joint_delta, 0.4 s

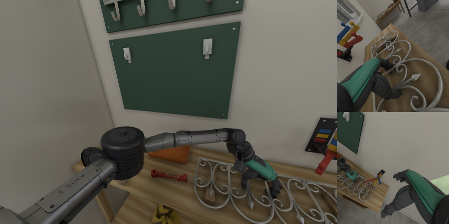R joints -3 129 67 71 -70 105 -162, 420 -349 563, 0 0 -100, 100 0 0, 96, tips 15 -12 123, 21 106 124, 4 106 125, -13 107 122, -28 104 102. L joints 95 6 -97 61 115 -52 -47, 547 -129 19, 0 0 -100, 2 100 0, 57, tips 15 -10 124, 23 -83 125, 6 -79 125, -10 -40 61, -21 -40 56. Torso joints 189. Base. Head 21 14. Camera 178 33 468, 85 34 -41, 34 -94 -7

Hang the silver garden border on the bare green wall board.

R500500500501500500500500 L523508514517499481521484t500484498i499510499m500508499r500500497l500500497 B500500500 E500500
